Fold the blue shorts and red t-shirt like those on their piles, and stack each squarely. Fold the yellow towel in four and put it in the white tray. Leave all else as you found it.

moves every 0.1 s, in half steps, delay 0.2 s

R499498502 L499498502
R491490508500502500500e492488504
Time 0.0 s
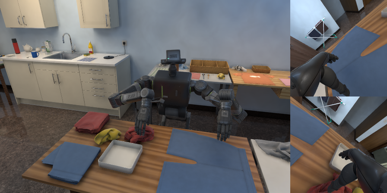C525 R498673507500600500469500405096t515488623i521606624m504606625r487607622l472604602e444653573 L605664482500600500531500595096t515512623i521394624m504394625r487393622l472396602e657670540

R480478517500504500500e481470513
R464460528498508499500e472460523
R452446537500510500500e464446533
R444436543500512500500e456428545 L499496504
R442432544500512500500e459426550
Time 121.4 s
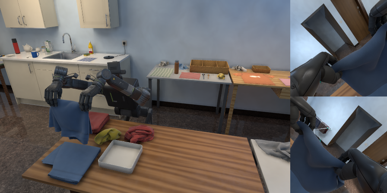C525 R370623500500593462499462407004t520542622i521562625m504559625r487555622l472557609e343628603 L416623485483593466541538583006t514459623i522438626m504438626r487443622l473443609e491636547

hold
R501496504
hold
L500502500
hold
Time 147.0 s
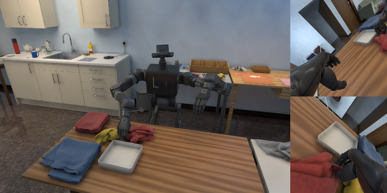C525 R466696520502600508471508405014t515534624i521561625m504564625r487561622l472563609e440651613 L581646518485597479557525578060t515490624i521415626m504415625r487415622l472413609e651643595

Rt500505498i500498499m500498499r500498500l500498500
Rt501510496i499495498m500497499r500498500l500498500
Rt502517493i499491497m500495498
hold
Rt501511496
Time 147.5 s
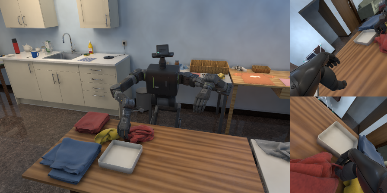C525 R466696520502600508471508405000t516543621i521557624m504560624r487557622l473559609e440651613 L581646518485597479557525578060t515490624i521415626m504415625r487415622l472413609e651643595

Rl500499500
Rt502511496i500492497m500498500r500499500
Ri500491497l500498500
hold
Rt501511495m500498499r500499500
Rt501512495r500499500l500499500
hold
Ri499490497
R499496502m500498500r500499500
R503484503
R507470504496500501500i499489496m500497500l500499500
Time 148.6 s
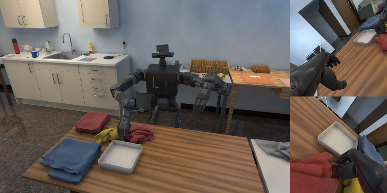C525 R466696520502600508471508405000t516545621i521558625m504557623r488555622l472556609e440651613 L581646518485597479557525578060t515490624i521415626m504415625r487415622l472413609e651643595

R512450508493500502500t502513495r500499500
R514436509491500501500
R520430509491498501500r500499500l500499500
R522432509491500501500i500488496m501497499
R524432510492498504500t502513494r500499500
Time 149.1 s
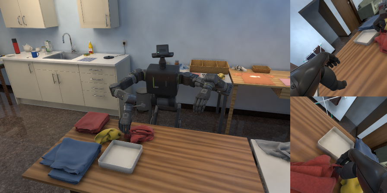C525 R470685521501600503472503404000t516545622i521558625m504556624r488553622l472555609e438647613 L581646518485597479557526578060t515490624i521415626m504415625r487415622l472413609e651643595

R527432508493498502500e506468495
R529432507493496502500t501514494e508464494
R531434510493496502500l500499500e508466496
R532434510491496501500
R533434508491496501500
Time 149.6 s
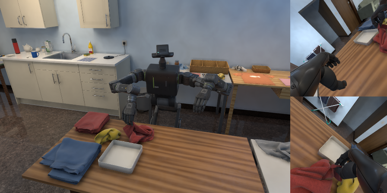C525 R477668523499600496474496404000t516545622i522557625m504556624r488552622l472555609e439639612 L581646518485597479557525578060t515490624i521415626m504415625r487415622l472413609e651643595

R531436508493496502500
R533436508493496502500
R533434508493496502500r500499500
R533434508491496501500
R531436508491496501500
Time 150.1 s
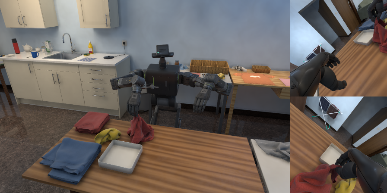C525 R485652524497599489477489403000t516545622i522558626m504556624r488552622l472554609e443632611 L581646518485597479557525578060t515490624i521415626m504415625r487415622l472413609e651643595

R533436508491496501500e520464496
R531434508491496501500
R531434510491496501500
R529434509491496501500
R527432508489496501500
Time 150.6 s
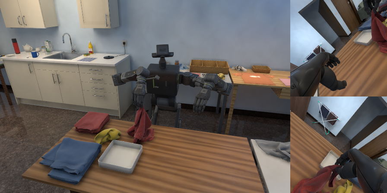C525 R494637525496598482481481404000t516545622i522558626m504556624r488551622l472554609e447624610 L581646518485597479557525578060t515490624i521415626m504415625r487415622l472413609e651643595

R527432508489494501500
R527432508487494502500
R527432508489496503500
R527432508489496501500e522460505
R526432510489496501500i498487495m500496498e521462507
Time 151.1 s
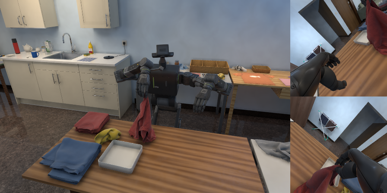C525 R501620526496596473485472405000t516545622i522558626m504556624r488551622l472554609e452616609 L581646518485597479557525578060t515490624i521415626m504415625r487415622l472413609e651643595

R524432510487494502500
R524432510487496502500
R523430507487496500500
R521430507487496500500
R519430506487498502500
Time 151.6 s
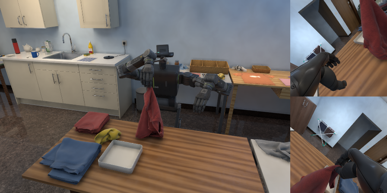C525 R507604527496593463489463408000t516546622i521558626m504556624r488551622l472554609e458608611 L581646518485597479557526578060t515490624i521415626m504415625r487415622l472413609e651643594

R518430508485498501500
R517430507485498501500
R515430507485498501500
R515430507485498501500e528466511
R515428507485498500500e527466515
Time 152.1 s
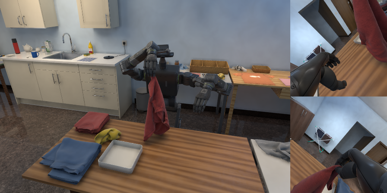C525 R512587527495588452492452413000t516546622i521558626m504556624r488551622l472554609e464600613 L581646518485597479557525578060t515490624i521415626m504415625r487415622l472413609e651643594

R515432507485498500500
R511442506487498500500
R507458504491498501500
R503476503
hold
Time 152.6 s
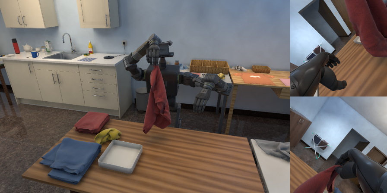C525 R516572527495582443493443418000t516546622i521558626m504556624r488551622l472554609e470594615 L581646518485597479557526578060t515490624i521415626m504415625r487415622l472413609e651643594

hold
hold
hold
hold
hold
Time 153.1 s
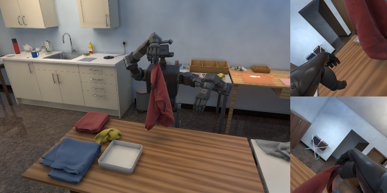C525 R516571527495582443494443418000t516546622i521558626m504556624r488551622l472554609e470593616 L581646518485597479557525578060t515490624i521415626m504415625r487415622l472413609e651643594

R496498505
hold
hold
hold
hold
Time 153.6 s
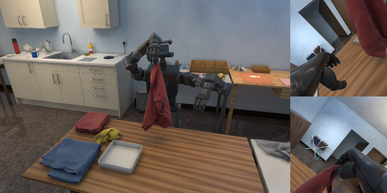C525 R516571528495582443494443418000t516546622i521558626m504556624r488551622l472554609e470593616 L581646518485597479557525578060t515490624i521415626m504415625r487415622l472413609e651643594

hold
hold
hold
hold
hold
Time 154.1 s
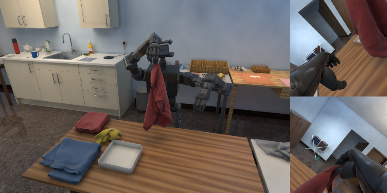C525 R516571528495582443494443418000t516546622i521558626m504556624r488551622l472554609e470593616 L581646518485597479557525578060t515490624i521415626m504415625r487415622l472413609e651643594

hold
hold
hold
hold
hold
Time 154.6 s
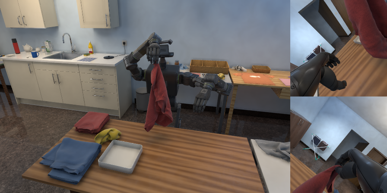C525 R516571528495582443494443418000t516546622i521558626m504556624r488551622l472554609e470593616 L581646518485597479557525578060t515490624i521415626m504415625r487415622l472413609e651643594

hold
hold
hold
hold
hold
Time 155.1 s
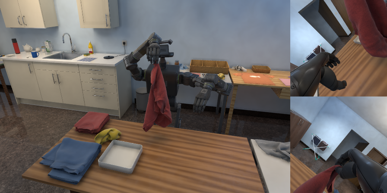C525 R516571528495582443494443418000t516546622i521558626m504556624r488551622l472554609e470593616 L581646518485597479557525578060t515490624i521415626m504415625r487415622l472413609e651643594

hold
hold
hold
hold
hold
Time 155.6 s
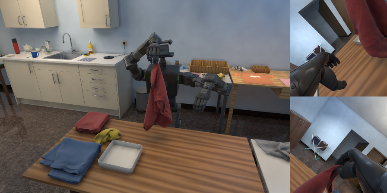C525 R516571528495582443494443418000t516546622i521558626m504556624r488551622l472554609e470593616 L581646518485597479557525578060t515490624i521415626m504415625r487415622l472413609e651643594

hold
hold
hold
hold
hold
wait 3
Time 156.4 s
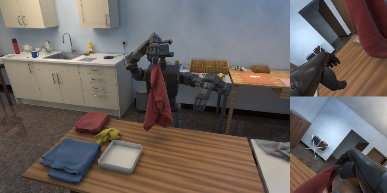C525 R516571528495582443494443418000t516546622i521558626m504556624r488551622l472554609e470593616 L581646518485597479557525578060t515490624i521415626m504415625r487415622l472413609e651643594

hold
hold
hold
hold
hold
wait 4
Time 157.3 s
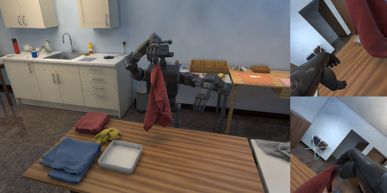C525 R516571528495582443494443418000t516546622i521558626m504556624r488551622l472554609e470593616 L581646518485597479557525578060t515490624i521415626m504415625r487415622l472413609e651643594

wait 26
R499496504498496499500 L498498506503500505500
R498496506498490499500 L498500508507500511500i500499500
R496498507498484499500 L499502510512498516500i500501500m500501500
R497496510498480499500 L496502513514498521500
R497496510498478499500 L497502516516498524500
R497496510499476497500 L497504516516498524500
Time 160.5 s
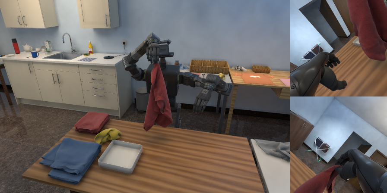C525 R516571528501581442501442419000t516546622i521558626m504556624r488551622l472554609e466595615 L580647520475596486554526580060t515490624i521416626m504416625r487415622l472413609e653644596

R497496510499476497500 L497504516517496524500
R497496510498476499500 L497506516518496523500
R498498508498478499500 L497504516518498523500e515498519
R498496508499476497500 L497504516516498524500i500499500r500501500l500501500e515496519
R498498508499476497500 L497504516516498524500t500499500i500501500e513502519
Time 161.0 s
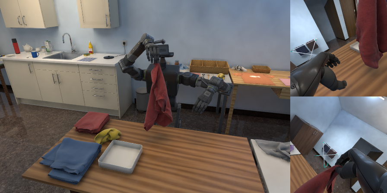C525 R516570530513581442517441421000t516546622i521558626m504556624r488551622l472554609e461599614 L579648524456590499547523585059t515490624i521416626m504416625r487415622l472413609e656645600

R497496510496476499500 L497506516517496524500
R499496510496478499500 L495504515517496524500
R498496508498478499500 L496506518518498523500m500501500
R498496508499478497500 L496506518516498522500
R498498508499476497500 L497506516516498524500
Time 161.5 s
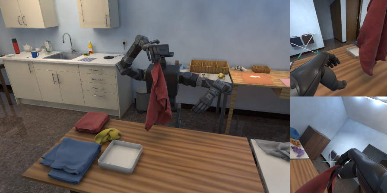C525 R517570531525579445532439427000t516546622i521558626m504556624r488551622l472554609e457603613 L578650528439578510540519590058t515490624i521417626m504416625r487416622l472415609e659646605

R496498507498476499500 L495506515517498524500
R498496508498476499500 L495506515517498524500t500499500r500501500
R498496508498478499500 L496506518517496524500i500501500
R499496510499478497500 L496506518516496522500
R497498510498478499500 L495506517516498522500
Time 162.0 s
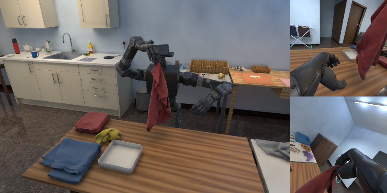C525 R517570532537578450545438436000t516546622i521558626m504556624r488551622l472554609e457606612 L577651532424562519534514593057t515489624i521417626m504417625r487417622l472415609e662646609

R498498508498476499500 L495506517517498524500l500501500
R498498506498476499500 L495508517517498524500m500501500
R500496506499476497500 L496508518517498524500
R499496508499478497500 L495508517516498522500
R498496508496478499500 L495506517516496522500t500499500r500501500
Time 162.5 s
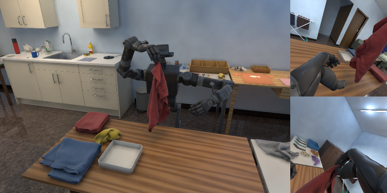C525 R517570533547578458557437447000t516546622i521558626m504556624r488551622l472554609e459607610 L576653536413541525530506595056t515489624i521418626m504418625r487417622l472416609e664646614

R498496508498480499500 L495504515513498519500
R498496508498486499500 L496504511510498514500
L496502507506500508500
R499500504500498500500
hold
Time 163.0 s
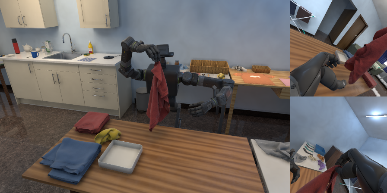C525 R518570535553576463563436457000t516546622i521558626m504556624r488551622l472554609e462606610 L575654538407526527528500596056t515488624i521418626m504418625r487418622l472416609e665645616

hold
hold
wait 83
L494498505506502500500
L488500505512502502500
L478504503520504502500i500501500
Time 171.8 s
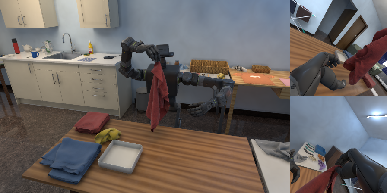C525 R518570535553577464563436456000t516546622i521558626m504556624r488551622l472554609e463606610 L574654539407525528529499596056t515488624i521418626m504418625r487418622l472416609e665645616

L472506504526506504500
L469506505530508505500
L469506505532508506500l500501500
L471508505530508503500m500501500
L471508505530508503500
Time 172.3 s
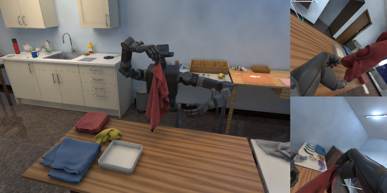C525 R518570534553577464563436456000t516546622i521558626m504556624r488551622l472554609e463606610 L568656539408514537534479592055t515488624i521418626m504418625r487418622l472416609e662649610

L471508505530508503500
L469506505530508505500t500499500r500501500
L468508507530508505500i500501500e481510473
L468508507530508505500
L470508507530508503500
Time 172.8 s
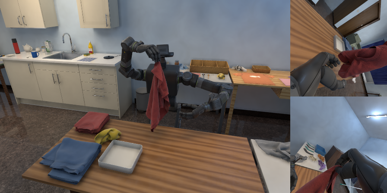C525 R518570535553577464563436456000t516546622i521558626m504556624r488551622l472554609e463606610 L561658541411500546542457580054t515488624i521419626m504419625r487418622l472417609e658653604

L471508505530508503500
L471508505530508505500m500501500
L468508507530508505500
L468508507530508505500
L470506507528508505500t500499500r500501500e475526479
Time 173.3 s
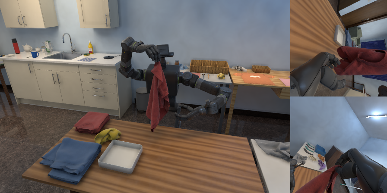C525 R518570535553577464563436456000t516546622i521558626m504556624r488551622l472554609e463606610 L554660542415483550549440563053t515487624i521419626m504419625r487418622l472417609e653657598

L477506507524506503500e478528485
L482504505518504502500e482524490
L490500505
hold
L499498504500500500500
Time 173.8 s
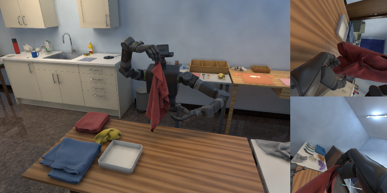C525 R518570535553577464563436457000t516546622i521558626m504556624r488551622l472554609e463606610 L549661543418472550553431549052t515487624i521419626m504419625r487419622l472417609e648662595

hold
L497498501
hold
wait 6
L494496506
L486494510
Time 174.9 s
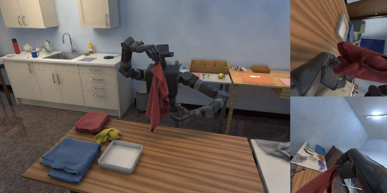C525 R518570535553577464563436456000t516546622i521558626m504556624r488551622l472554609e463606610 L549661543418472550553431548052t515487624i521419626m504419625r487419622l472417609e648662595

L477492514
L471490518
L469488519
L469488519
L469488518
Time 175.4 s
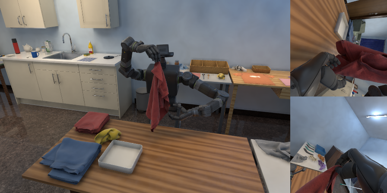C525 R518570535553577464563436456000t516546622i521558626m504556624r488551622l472554609e463606610 L543660546418472550553431548052t515487624i521419626m504419625r487419622l472417609e647662594

L469490518
L474490517
L479492512
L489494507
hold
